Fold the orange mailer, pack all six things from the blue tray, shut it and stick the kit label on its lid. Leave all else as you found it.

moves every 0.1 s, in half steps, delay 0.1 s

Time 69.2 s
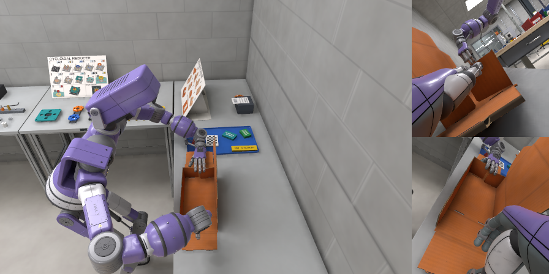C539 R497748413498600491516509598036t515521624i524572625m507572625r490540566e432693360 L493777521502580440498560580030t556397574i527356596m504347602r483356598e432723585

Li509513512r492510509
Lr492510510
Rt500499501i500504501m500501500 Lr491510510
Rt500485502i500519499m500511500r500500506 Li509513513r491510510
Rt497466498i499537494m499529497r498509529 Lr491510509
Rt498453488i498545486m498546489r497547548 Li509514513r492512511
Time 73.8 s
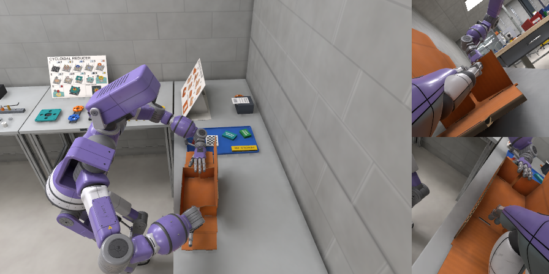C539 R486770424501600491499509600096t515464606i521630607m504631608r487631605e431700361 L493777521502580440498560580030t556397574i527357597m504347602r482354596e431723585

R470502409 Lr493513511
R459500428 Lr493512511
R440500450 Lr493512511
R431500481 Lr493513512
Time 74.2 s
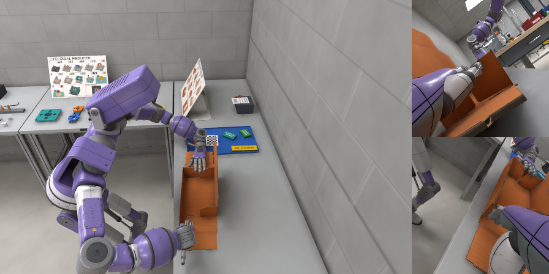C539 R478770407500600491499509600096t515464606i521630607m504631608r487631605e419693355 L493777521502580440498560580030t556397574i527357597m504347602r482356598e431723585

R434502511 Lr493513512
R457502532
R486500545 Lr493512511
R518500541
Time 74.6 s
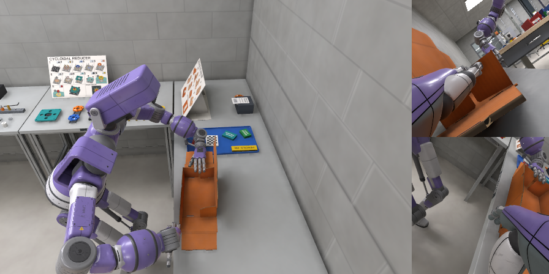C539 R466770409500600491499509600096t515464606i521630607m504631608r487631605e414690354 L493777521502580440499560580030t556397574i527357597m504347602r482356598e432723585

R545500526e543520512 Lr493511511
R561502517
R565500519 Lr492511510
R561502529 Li508511511
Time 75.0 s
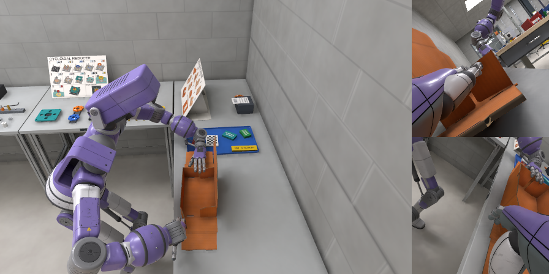C539 R475770415500600491499509600096t515464606i521630607m504631608r488631605e423695357 L493777521502580440499560580030t556397574i527357597m504347602r482355597e432723585

R556500540
R546500548
R532500557
R521500561r499501499
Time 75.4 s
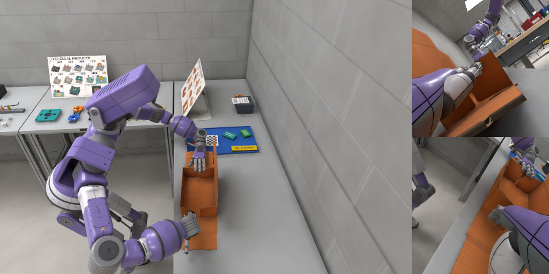C539 R485770423500600491499509600096t515464606i521630607m505630608r488631605e434701362 L493777521502580440499560580031t556397574i526356596m504347602r482356598e432723585

R509500566m499500500 Li509513512
R503500564500496500500e535510523 Lr492511510
R498500556500488500500e535508523
R494498544500482500500 Li510511510r492510510
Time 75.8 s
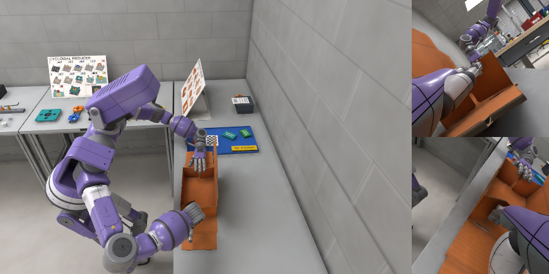C539 R487770436500600491497509600096t515464606i520629608m504630608r487631604e441703367 L493777521502580440499560580030t556397574i526357597m504347602r482356598e432723585

R483500533500480500500i501501499
R481500519500484500500
R482500509i501502499
R498500500500502500500i501502499 Lr493512512
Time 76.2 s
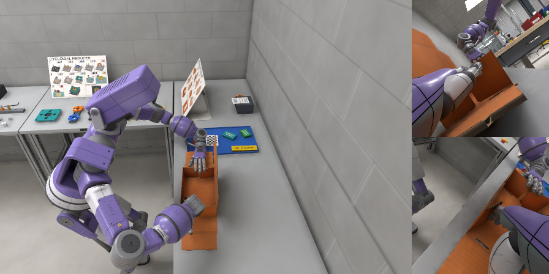C539 R484770441501600491485509598096t515464606i520629607m504630608r487631604e443704369 L493777521502580440499560580030t556397574i527356597m504347602r482354596e431723585

R516500493500512500500 Li510512511
R531492483500516500500i502501499
R539478470500520500500 Lr493513512
R536458456500516500500
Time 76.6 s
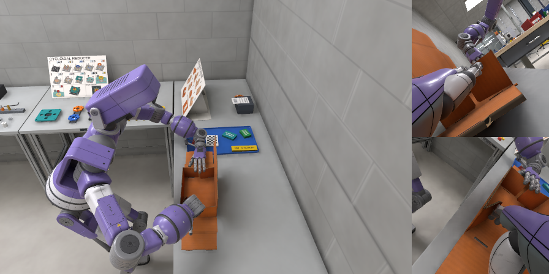C539 R487768439501600491493509599096t515464606i521630607m504630608r487631604e442703368 L493777521502580440499560580030t556397574i527356597m504347602r482354596e431723585

R524442447i500499500
R514444445504502500500
R512456449512500499500i499499501
R511486468526500501500
